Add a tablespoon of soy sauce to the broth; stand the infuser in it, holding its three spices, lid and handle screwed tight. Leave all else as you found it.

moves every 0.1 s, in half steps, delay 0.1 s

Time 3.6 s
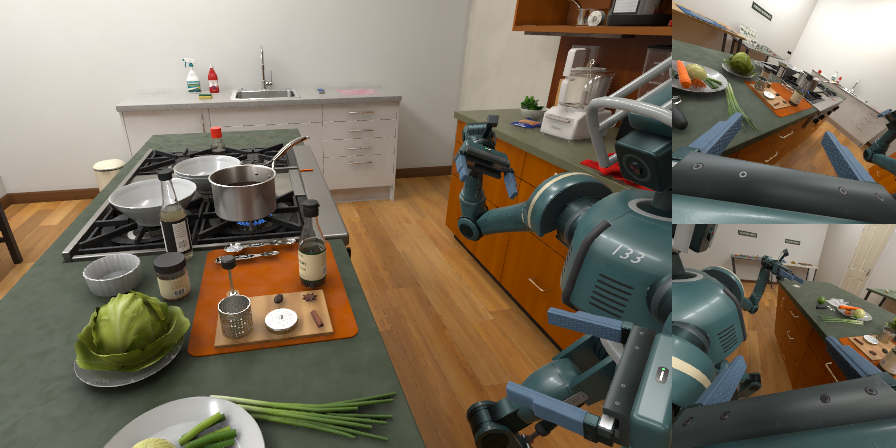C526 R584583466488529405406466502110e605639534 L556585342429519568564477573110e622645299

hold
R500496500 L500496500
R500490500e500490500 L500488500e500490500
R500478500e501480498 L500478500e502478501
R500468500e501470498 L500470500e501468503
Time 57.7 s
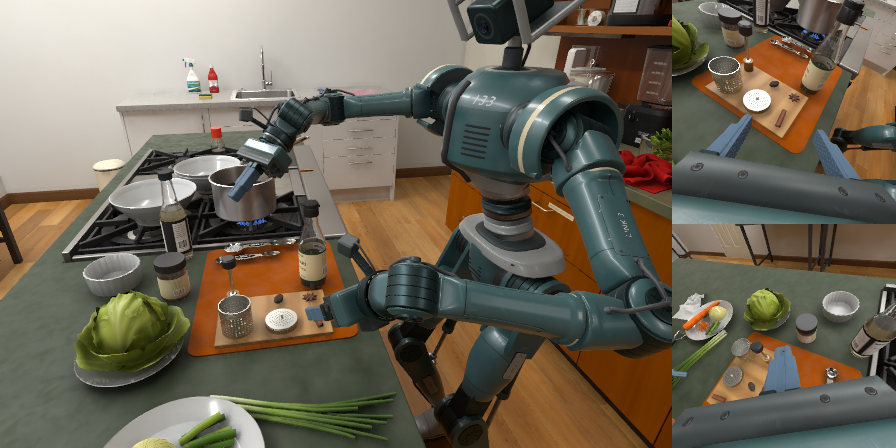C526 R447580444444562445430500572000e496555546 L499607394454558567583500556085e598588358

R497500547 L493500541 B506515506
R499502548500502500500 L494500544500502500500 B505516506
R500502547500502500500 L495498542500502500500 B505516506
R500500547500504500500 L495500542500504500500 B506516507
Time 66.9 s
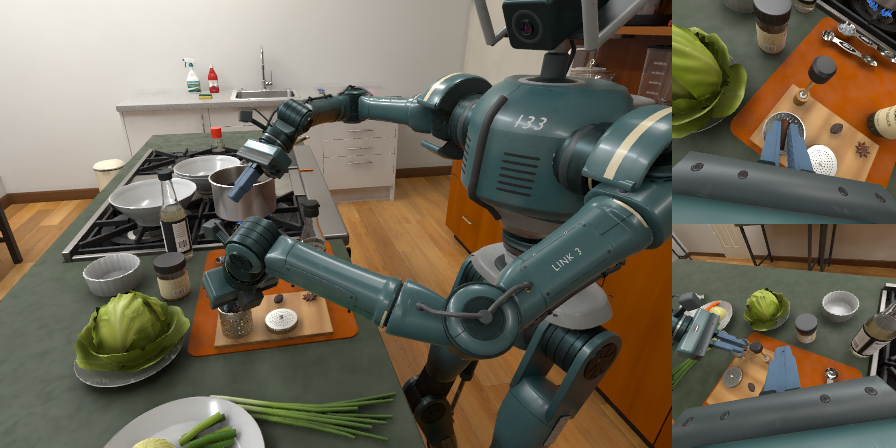C526 R447580444444562445430501572000e511553541 L454614401466581548581500558010e543583351

hold
hold
L500498500500500500506
hold
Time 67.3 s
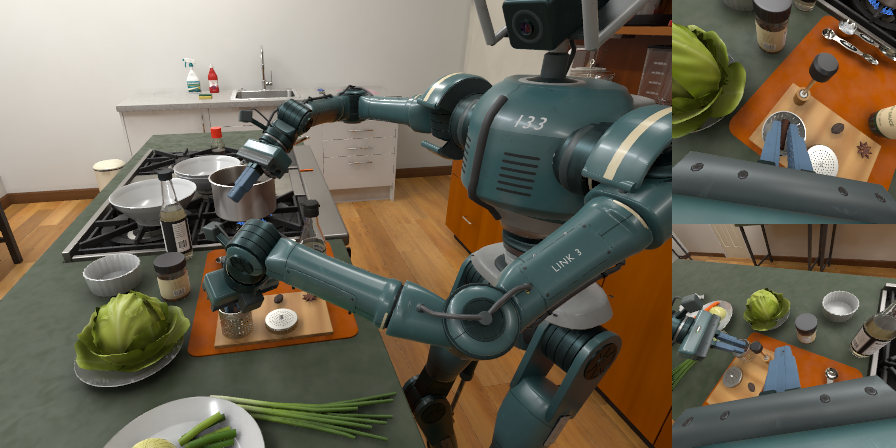C526 R447580444444562445430501572000e511553541 L454614401466581548581500558010e543584352

hold
hold
L502482501
L502452501
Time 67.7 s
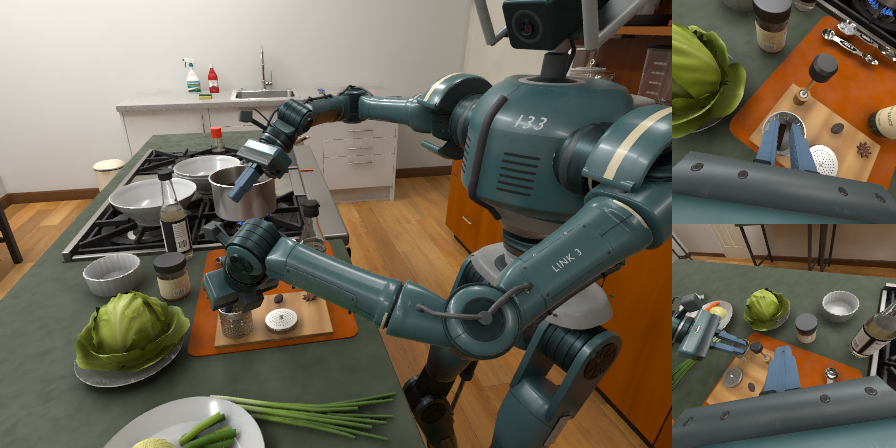C526 R447580444444562445430501572000e511553541 L454614401466581548581500558016e543584352

L517442506505506503500
L546456516514514507500
L568486520519520511500
L578516522522522513500
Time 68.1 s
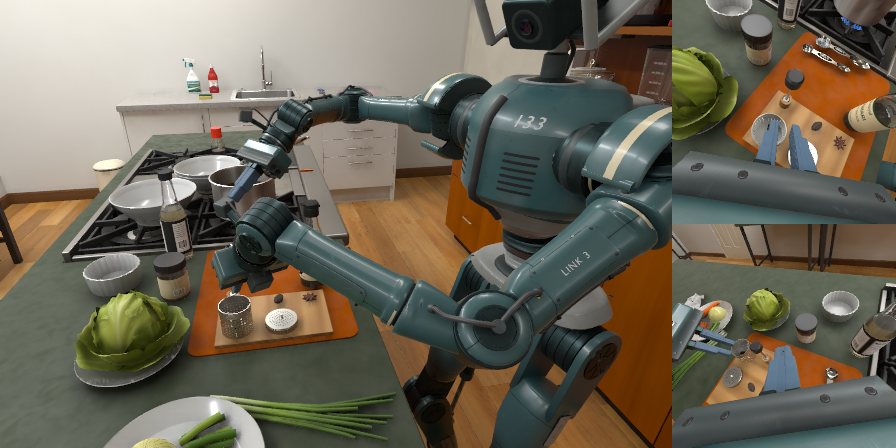C526 R447580444444562445430501572000e511553541 L461603403466576556585499553016e545583348

L572536522523522511500
L556542518518518509500
L536534513511512505500e535538501
L517518506
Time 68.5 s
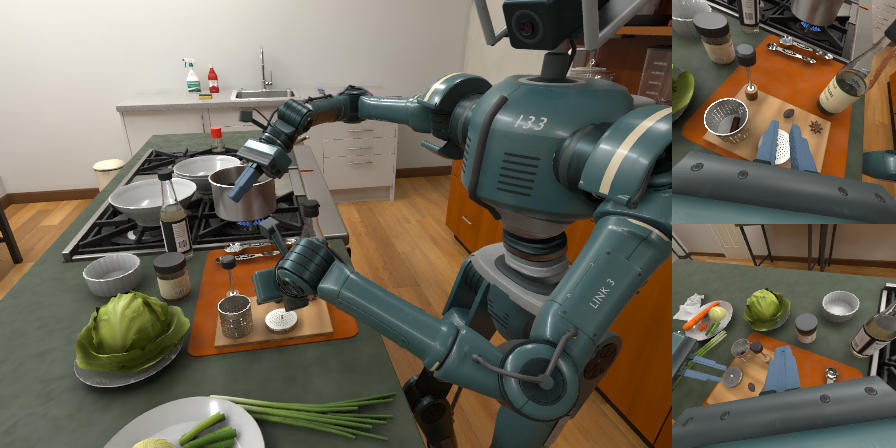C526 R447580444444562445430501572000e511553541 L474610407469565569591500541016e558596342

L505506503
hold
hold
hold
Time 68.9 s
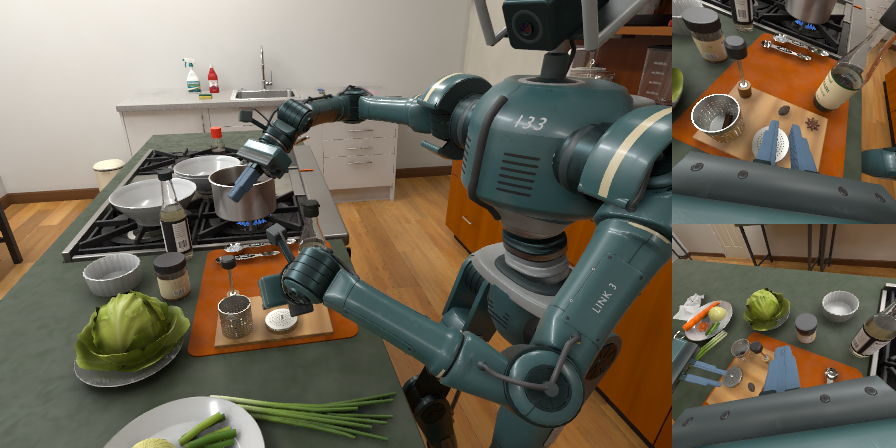C526 R447580444444562445430501572000e511553541 L477612407470564571592500539016e560599342

L490514524500500500522
L480530550
L477538560
L478538554500500500500
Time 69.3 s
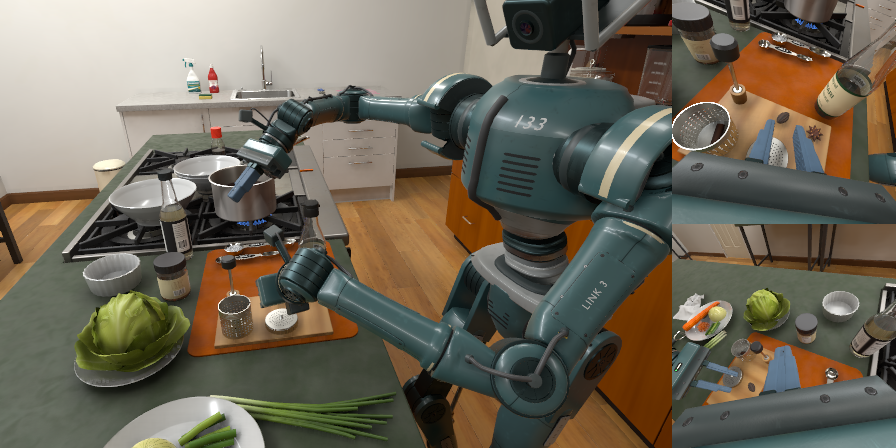C526 R447580444444562445430501572000e511553541 L474616414471564571592500539031e558599346

L486534538
L492526521
L498516508
hold
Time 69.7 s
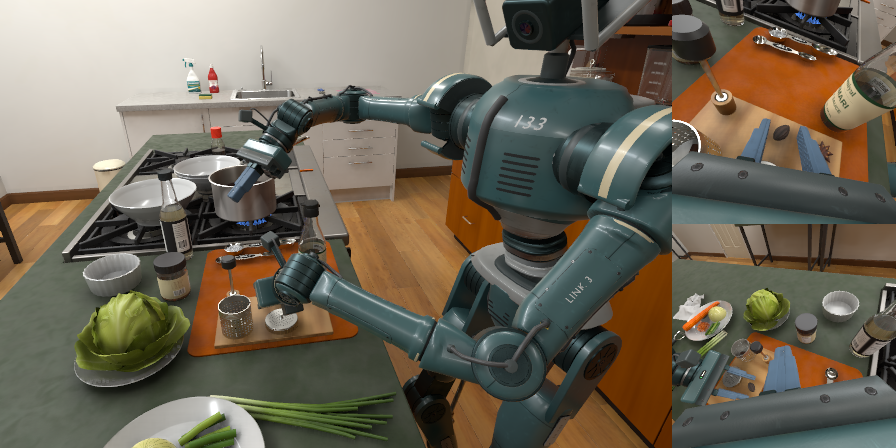C526 R447580444444562445430501572000e511553541 L471623422471564571592499539038e555600353

hold
hold
L500500500500500500497
hold
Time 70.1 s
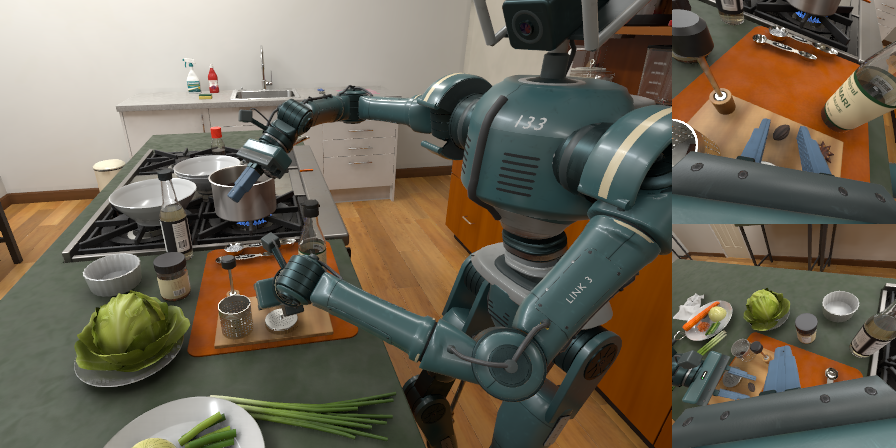C526 R447580444444562445430501572000e511553541 L471623422470564571592500539038e555601353

L500500500500500500497
L500500500500502500497
L500500500500502500497
L500500500500500500497
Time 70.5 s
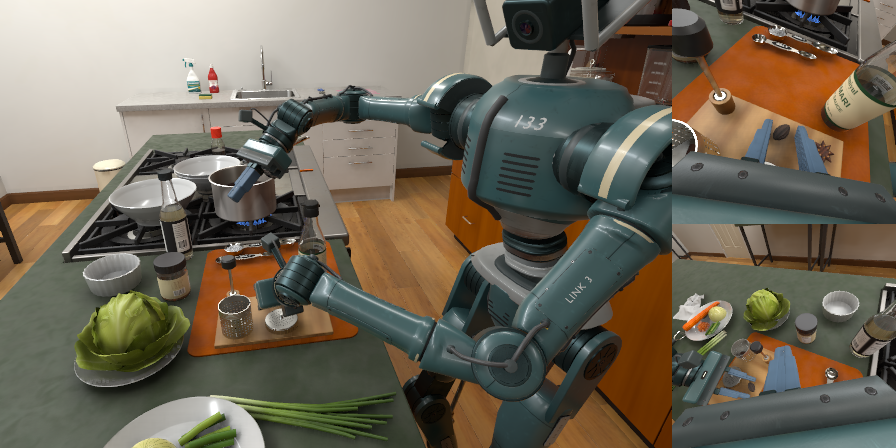C526 R447580444444562445430501572000e511553541 L471623422471564571593500538031e555601353

L500500500500500500497
L500500500500500500497
L500500500500500500497
L500500500500500500497
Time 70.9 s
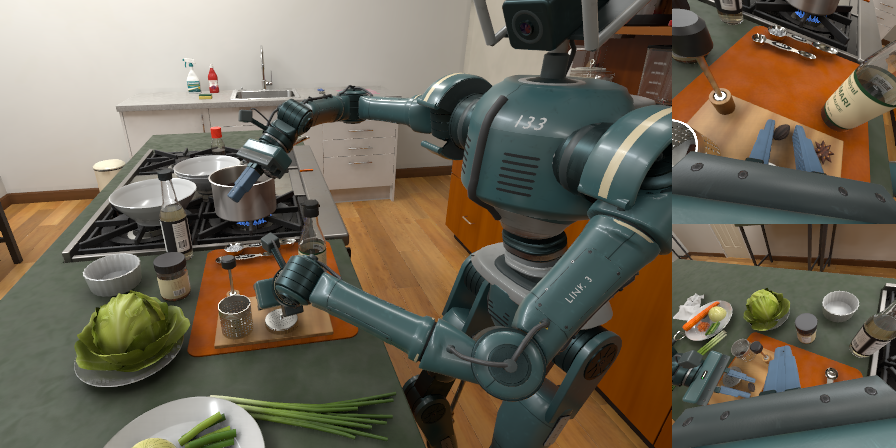C526 R447580444444562445430501572000e511553541 L471623422471564571593499538026e555601353

L500500500500500500497
L500500500500500500497
L500500500500500500497
L500500500500500500497
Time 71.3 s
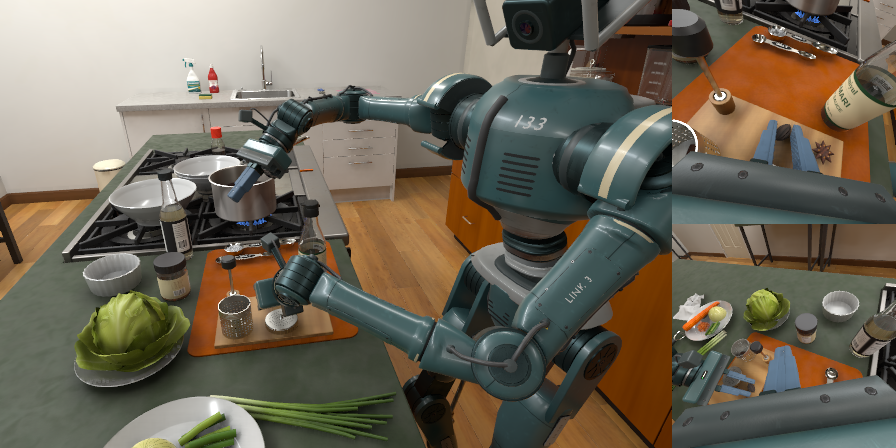C526 R447580444444562445430501572000e511553541 L471623422471564571593500538019e555601353

L500500500500500500497
L500500500500500500497
hold
L500500500500500500497
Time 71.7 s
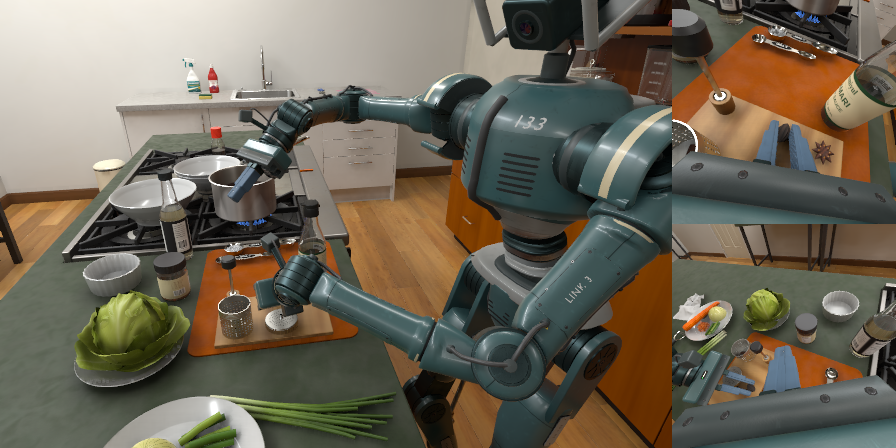C526 R447580444444562445430501572000e511553541 L471623422471564571593500538016e555601353

L498482499
L497452496500498500500
L486434482495494497497
L468434460487488494500
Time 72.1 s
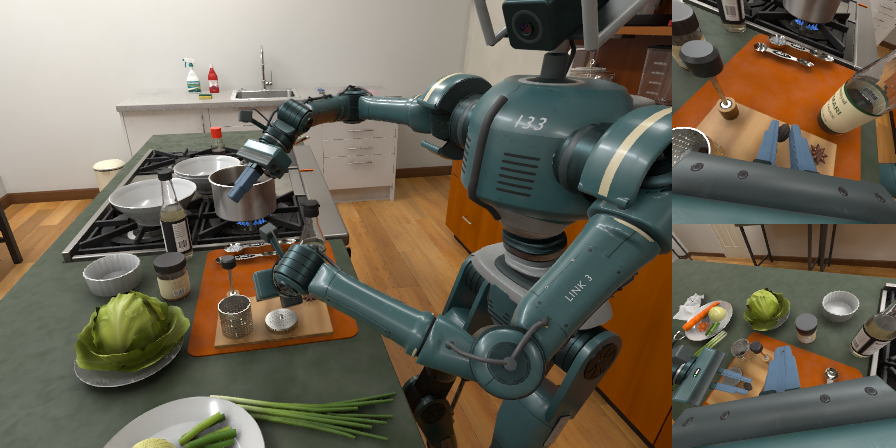C526 R447580444444562445430501572000e511553541 L471617421470564571592499539016e554599352

L456442441483482489500
L446458429478478487500e460440496
L447474430477478489500
L459492442482482491500
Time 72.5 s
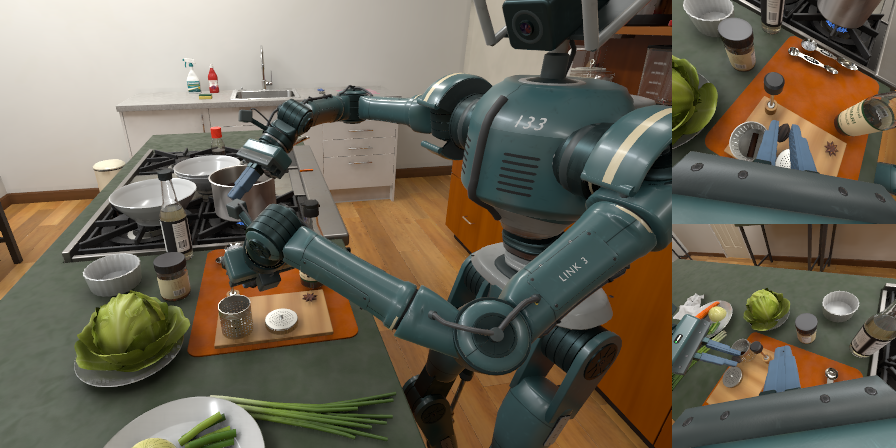C526 R447580444444562445430501572000e511553541 L460606408467576556586499552016e546587350

L473502460487488494500
L486504482495494497500
L495500496498498499500
hold
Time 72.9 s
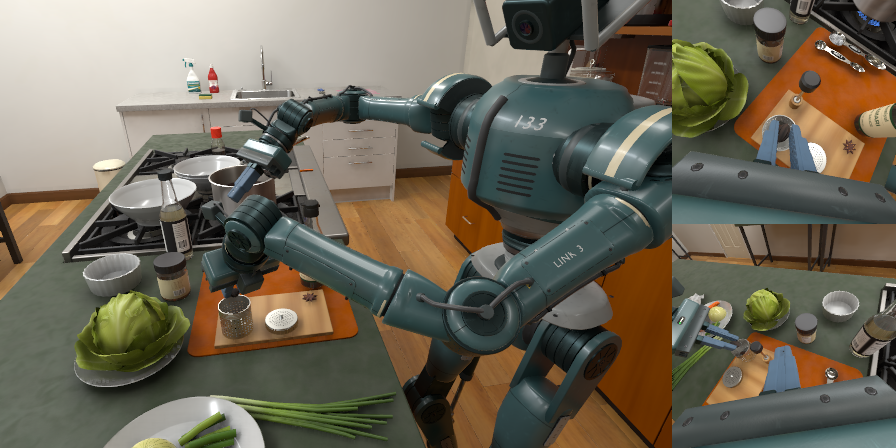C526 R447580444444562445430501572000e511553541 L455605401466581548582500558016e542581350

L500500500
hold
hold
hold
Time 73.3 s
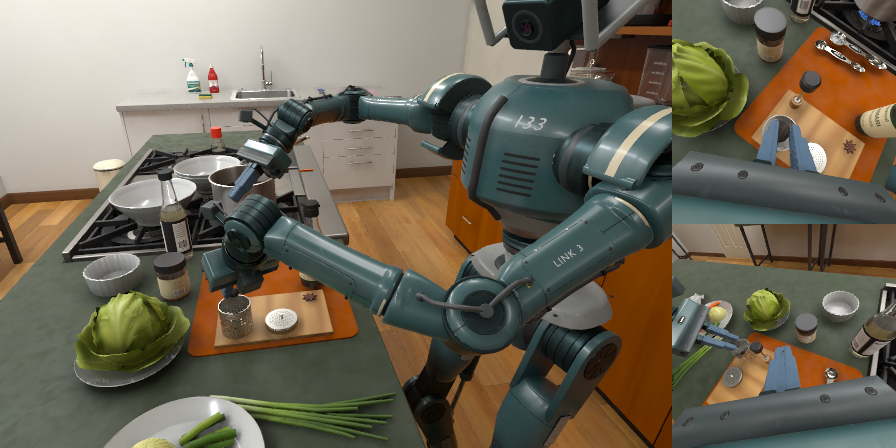C526 R447580444444562445430501572000e511553541 L455605401466581548581500558016e542580350

L499516502
L498530504
L498534504
L499528502
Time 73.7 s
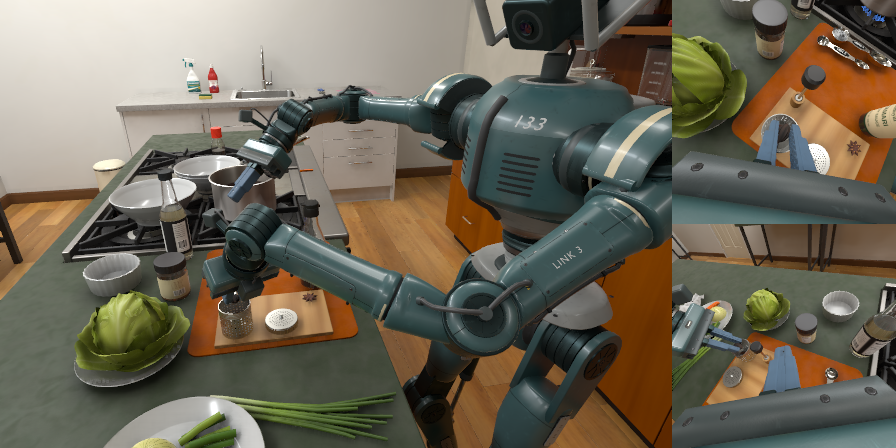C526 R447580444444562445430501572000e511553541 L455609401466581548581500558016e542582351

L500516500
L500506500
hold
hold
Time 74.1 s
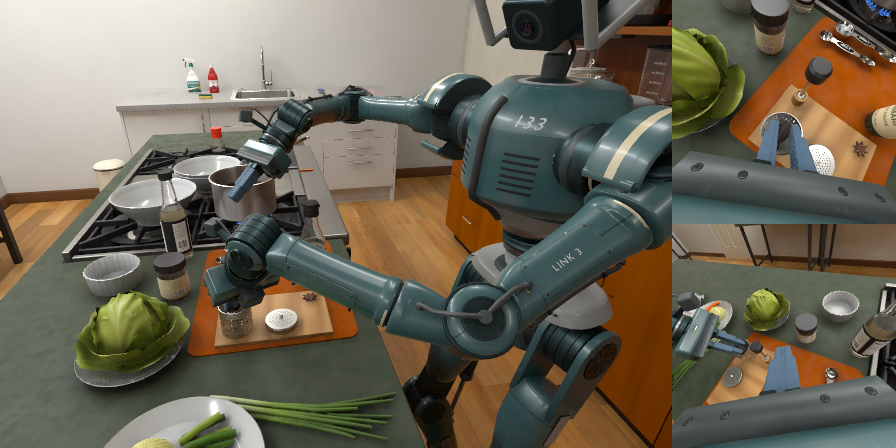C526 R447580444444562445430501572000e511553541 L455613401466581548581500558016e543583351

L500498500500500500506
hold
hold
hold
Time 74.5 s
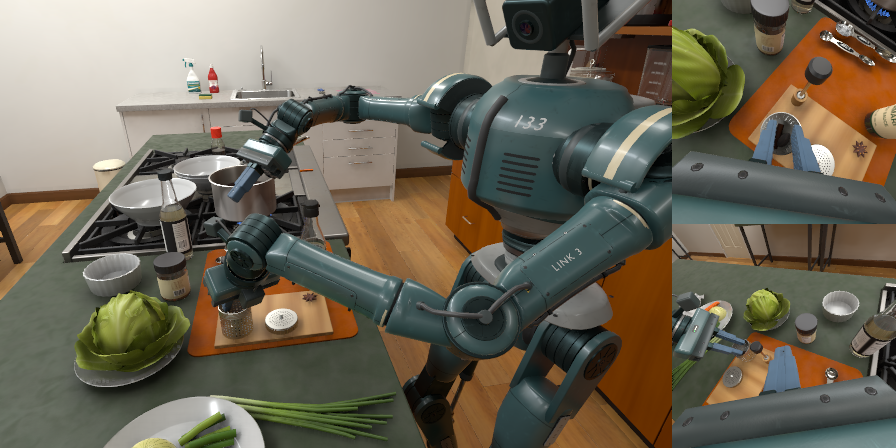C526 R447580444444562445430501572000e511553541 L455613402466581548581500558022e543583351

L500496500
L504468500
L516440503503500504500
L549450513510498507500
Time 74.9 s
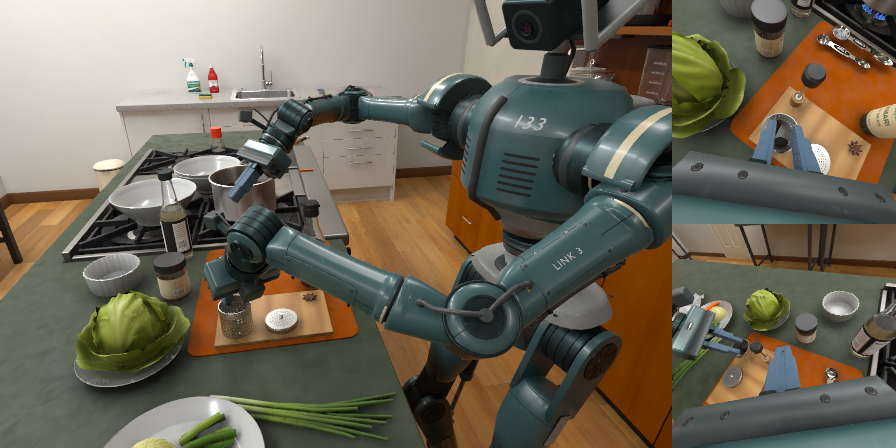C526 R447580444444562445430501572000e511553541 L455608402466581548581500558022e543582351

L584476523517496511500e563562457
L600496528520498514500
L601506529520498514500
L600524528519498511500
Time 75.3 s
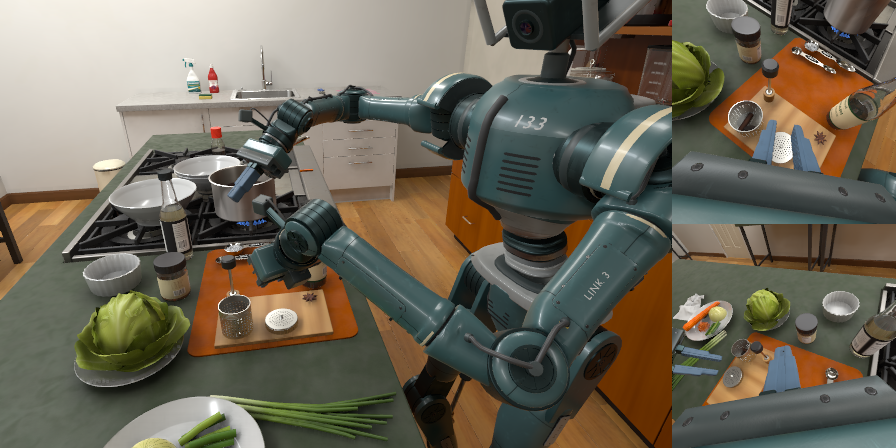C526 R447580444444562445430501572000e511553541 L471603405459573555580500559022e554592342

L594538526519498511500
L576540522515498510500
L557534516512500508500
L533520509
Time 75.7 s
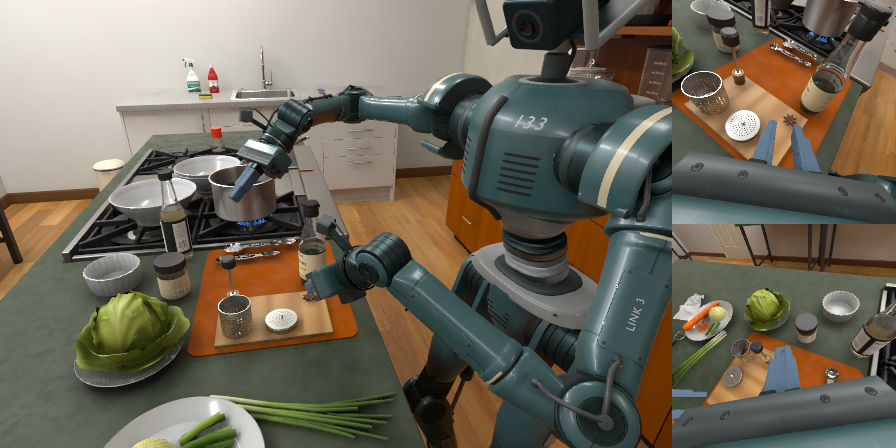C526 R447580444444562445430501572000e511553541 L492610411451560564579499561022e574605336

L513508504502500501500
hold
L500502500
hold
